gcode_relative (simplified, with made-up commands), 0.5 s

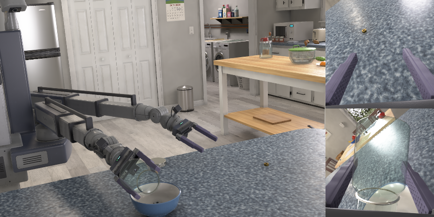R 191 -1014 1031, 16 -98 -15, -70 -1 -71, 77. L 550 -697 978, 46 -80 -38, -89 -42 -19, 80. Camera -114 -1927 1451, 36 90 -23, 92 -39 -7

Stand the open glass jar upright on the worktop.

T1 G91 G1 X-26.2 Y18.8 Z6.3 A3.2 B-23.7 C-5.4 S67.0
